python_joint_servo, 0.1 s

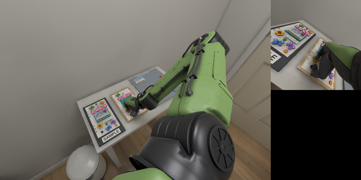R joints -54 99 134 -47 111, 346 -321 10, 0 8 -100, 98 -19 -1, 12, tips 18 28 107, 17 66 108, 7 44 74, -10 40 66. Torso joints 660. Base. Head -51 48. Camera 99 -62 605, 42 -52 -75, -78 -63 0
arm.servo_j([-0.944, 1.736, 2.342, -0.825, 1.942])
arm.gripper.move(0.012)
arm.move_thumb(0.018, 0.028, 0.107)
arm.move_index(0.017, 0.066, 0.108)
arm.move_middle(0.007, 0.044, 0.074)
arm.move_ring(-0.010, 0.040, 0.066)
torso.move(0.660)
base.move(0.000, 0.000, 0.000)
head.move(-0.893, 0.841)

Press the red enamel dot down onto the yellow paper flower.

arm.servo_j([-0.947, 1.738, 2.334, -0.808, 1.941])
arm.move_middle(0.007, 0.044, 0.075)
head.move(-0.891, 0.841)
